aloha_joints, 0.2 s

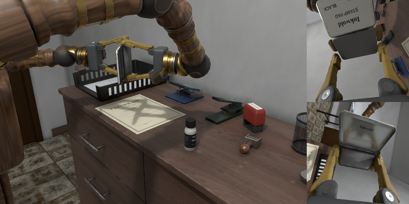R joints 105 18 15 63 54 -98 -46, 509 -116 227, -31 95 0, 0 0 100, 93. L joints 56 26 110 95 110 8 -140, 535 -87 229, 38 -93 1, 1 -1 -100, 100. Torso joints 409. Camera -115 -683 442, 73 56 -38, 59 -80 -3
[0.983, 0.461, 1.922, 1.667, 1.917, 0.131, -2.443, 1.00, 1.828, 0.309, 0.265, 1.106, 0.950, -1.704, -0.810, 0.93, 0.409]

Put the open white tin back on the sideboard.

[0.981, 0.464, 1.920, 1.670, 1.916, 0.128, -2.441, 1.00, 1.827, 0.310, 0.264, 1.100, 0.949, -1.709, -0.808, 0.80, 0.409]
